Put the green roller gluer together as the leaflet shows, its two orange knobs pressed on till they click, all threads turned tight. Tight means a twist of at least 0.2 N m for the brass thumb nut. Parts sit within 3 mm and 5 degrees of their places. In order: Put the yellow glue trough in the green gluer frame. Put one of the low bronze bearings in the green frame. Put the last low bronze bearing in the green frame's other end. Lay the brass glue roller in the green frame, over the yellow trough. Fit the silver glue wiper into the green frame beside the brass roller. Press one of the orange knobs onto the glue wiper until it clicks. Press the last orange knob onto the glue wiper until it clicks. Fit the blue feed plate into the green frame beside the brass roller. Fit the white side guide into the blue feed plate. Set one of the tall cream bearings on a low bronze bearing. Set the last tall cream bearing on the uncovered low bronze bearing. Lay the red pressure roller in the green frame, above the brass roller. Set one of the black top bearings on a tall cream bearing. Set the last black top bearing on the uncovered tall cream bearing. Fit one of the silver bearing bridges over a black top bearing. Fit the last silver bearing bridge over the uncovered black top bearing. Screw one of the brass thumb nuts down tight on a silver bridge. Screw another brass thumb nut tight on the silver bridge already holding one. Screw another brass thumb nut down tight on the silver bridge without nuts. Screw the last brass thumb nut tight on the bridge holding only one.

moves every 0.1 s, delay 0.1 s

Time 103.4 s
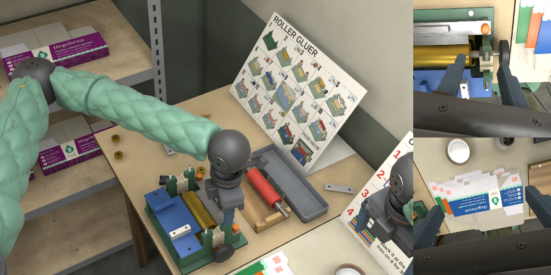C547 R583708369500600500549500413110e598669244 L514745418500600500518500402044e401695473

L536509537501538500500
L536515537501538499500
L535519536501537499500e527508498
L534524535501537499500e527507498
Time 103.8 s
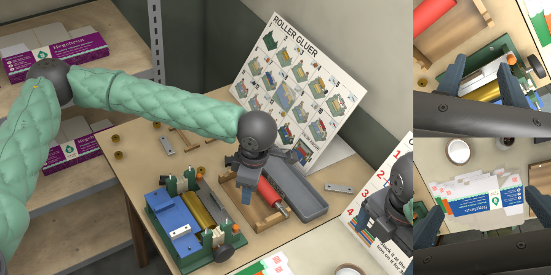C547 R583709369500600500549500413110e598669244 L529748434500600500464500407044e409696473

L532526532501536499500
L526527526501534500500
L518523518501530500500
L509515509501519499500
